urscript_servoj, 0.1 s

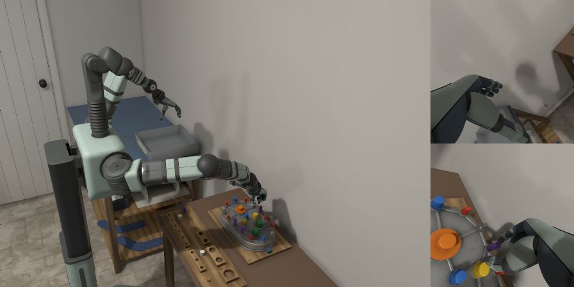R joints 105 29 40 72 19 -6 -55, 651 -223 114, -1 0 -100, 94 34 -1, 17, tips 13 19 104, 13 60 106, 5 36 62, -9 34 55. L joints 158 -11 -47 120 -45 -10 -11, 463 332 346, 0 0 -100, -100 0 0, 81, tips 13 10 103, 18 -89 104, 3 -89 105, -11 -90 102. Torso joints 826. Base. Camera -140 -1277 1108, 42 78 -47, 89 -46 3
servoj([1.8338, 0.5148, 0.6943, 1.2543, 0.3329, -0.1084, -0.9678]) # right
rq_move(201) # right
set_thumb([0.013, 0.019, 0.104]) # right
set_index([0.013, 0.060, 0.106]) # right
set_middle([0.005, 0.036, 0.062]) # right
set_ring([-0.009, 0.034, 0.055]) # right
servoj([2.7567, -0.1906, -0.8238, 2.0919, -0.7866, -0.1831, -0.1988]) # left
rq_move(0) # left
set_thumb([0.013, 0.010, 0.103]) # left
set_index([0.018, -0.089, 0.104]) # left
set_middle([0.003, -0.089, 0.105]) # left
set_ring([-0.011, -0.090, 0.102]) # left
set_torso([0.826])
set_base([0.000, 0.000, 0.0000])

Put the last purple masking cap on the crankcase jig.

servoj([1.8909, 0.5512, 0.7184, 1.4597, 0.3840, 0.0286, -0.9240]) # right
rq_move(197) # right
set_thumb([0.013, 0.018, 0.104]) # right
set_index([0.013, 0.061, 0.106]) # right
servoj([2.7580, -0.1909, -0.8243, 2.0913, -0.7869, -0.1846, -0.1983]) # left
set_base([0.000, 0.000, 0.0001])
